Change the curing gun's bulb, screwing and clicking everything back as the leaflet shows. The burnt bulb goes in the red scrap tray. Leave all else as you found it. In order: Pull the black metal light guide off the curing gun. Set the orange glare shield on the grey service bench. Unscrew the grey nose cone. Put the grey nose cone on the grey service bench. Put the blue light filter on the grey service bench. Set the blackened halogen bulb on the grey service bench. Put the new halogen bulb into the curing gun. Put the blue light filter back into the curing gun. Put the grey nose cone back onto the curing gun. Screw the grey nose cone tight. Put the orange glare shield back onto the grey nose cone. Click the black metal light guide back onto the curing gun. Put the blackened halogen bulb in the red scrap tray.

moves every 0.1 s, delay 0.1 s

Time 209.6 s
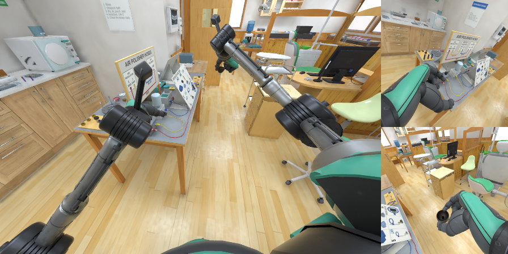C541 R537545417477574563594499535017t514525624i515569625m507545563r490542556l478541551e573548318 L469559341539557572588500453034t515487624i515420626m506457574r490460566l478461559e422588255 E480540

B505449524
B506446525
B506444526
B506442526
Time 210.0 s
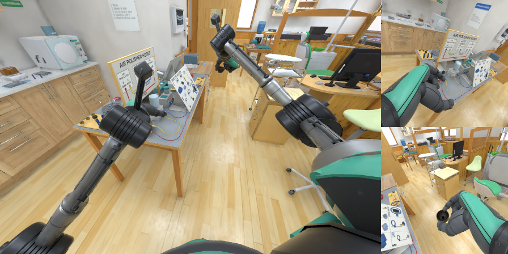C541 R537545417477574563594499535017t514525624i515569625m507545563r490542556l478541551e575548320 L469559341539557572588500453034t515487624i515420626m506457574r490460566l478461559e425588256 E480540

B506440527
B506438528
B507436529
B507435530
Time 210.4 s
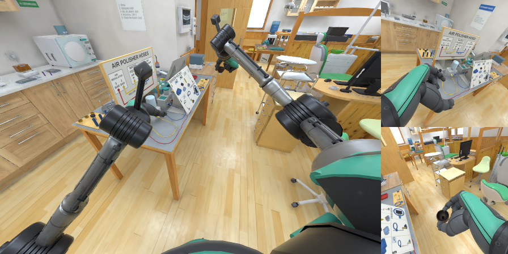C541 R536545417477574563594500535017t514525624i515569625m507545563r490542556l478541551e575548321 L469559341539557572588500453034t515487624i515420626m506457574r490460566l478461559e425588256 E480540

B507434530
B507434530
B507434530
B507434531
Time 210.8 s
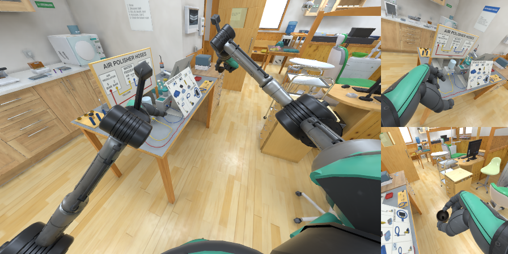C541 R536546417477574563594500535017t514525624i515569625m507545563r490542556l478541551e575548320 L469559341539557572588500453034t515487624i515420626m506457574r490460566l478461559e424588256 E480540

B507434531
B507435530
B507436529
B507436529
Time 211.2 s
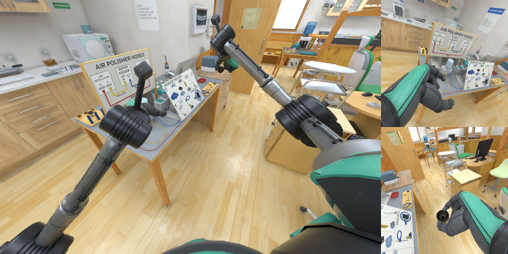C541 R536545417477574563594500535017t514525624i515569625m507545563r490542556l478541551e573548318 L469559341539557572588500453034t515487624i515420626m506457574r490460566l478461559e422588255 E480540

B507437529
B506439528
B506442527
B505444526
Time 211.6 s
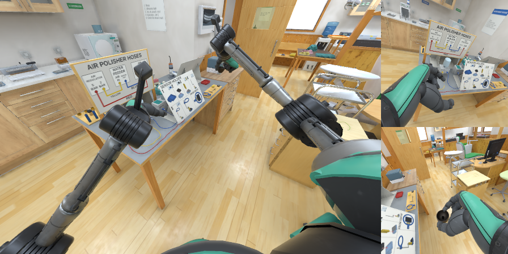C541 R536546417477574563594500535017t514525624i515569625m507545563r490542556l478541551e573548318 L469559341539557572588500453034t515487624i515420626m506457574r490460566l478461559e422588255 E480540

B505446525
B505448523
B505451522
B505454521
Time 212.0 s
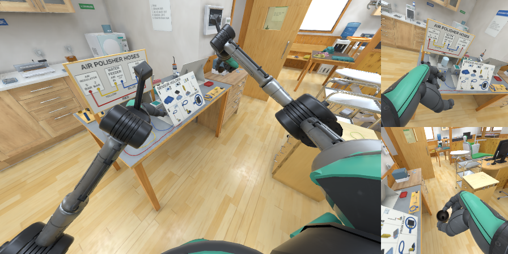C541 R536545417477574563594500535017t514525624i515569625m507545563r490542556l478541551e574548320 L469559341539557572588500453034t515487624i515420626m506457574r490460566l478461559e424588255 E480540

B504458520
B504461518
B503465516
B503468514
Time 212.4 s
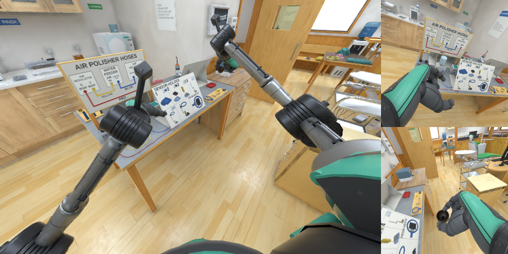C541 R536546417477574563594500535017t514525624i515569625m507545563r490542556l478541551e574548319 L469559341539557572588500453034t515487624i515420626m506457574r490460566l478461559e423588255 E480540

B502472512
B502476511
B502481509
B502485507
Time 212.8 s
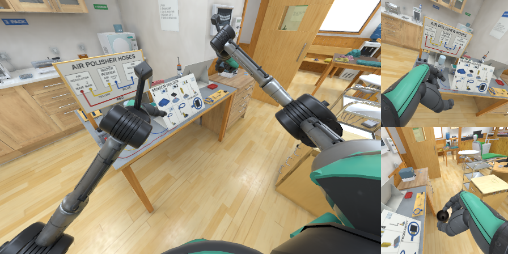C541 R536546416477574563594500535017t514525624i515569625m507545563r490542556l478541551e573548318 L469559341539557572588500453034t515487624i515420626m506457574r490460566l478461559e422588255 E480540

B501489505
B500493503
hold
B501497501
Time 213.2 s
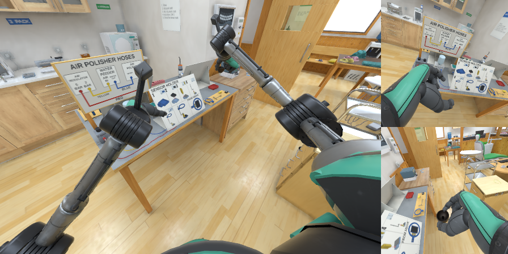C541 R536546416477574563594500535017t514525624i515569625m507545563r490542556l478541551e573548318 L469559340539557572588500453034t515487624i515420626m506457574r490460566l478461559e422588255 E480540

B503493502
B506487504
B508482505
B510477506
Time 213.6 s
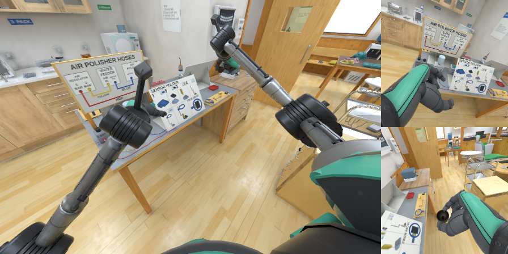C541 R537545417477574563594499535017t514525624i515569625m507545563r490542556l478541551e575548320 L469559341539557572588499453034t515487624i515420626m506457574r490460566l478461559e424588256 E480540

B511472508
B513467509
B515463510
B518459512
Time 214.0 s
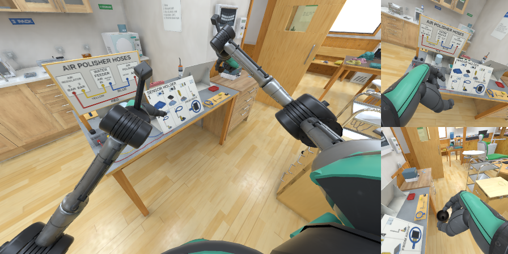C541 R537545417477574563594499535017t514525624i515569625m507545563r490542556l478541551e575548320 L469559341539557572588500453034t515487624i515420626m506457574r490460566l478461559e424588257 E480540

B520454513
B521449514
B522446515
B524443516
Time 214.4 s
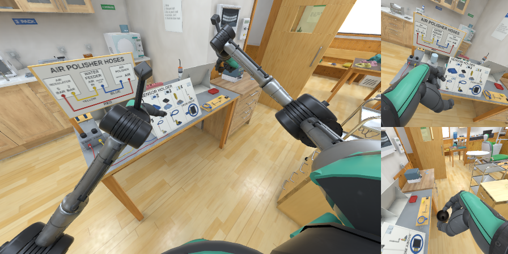C541 R537545417477574563594499535017t514525624i515569625m507545563r490542556l478541551e575548321 L469559341539557572588499453034t515487624i515420626m506457574r490460566l478461559e424588257 E480540

B526440516
B527437517
B528435518
B529432519
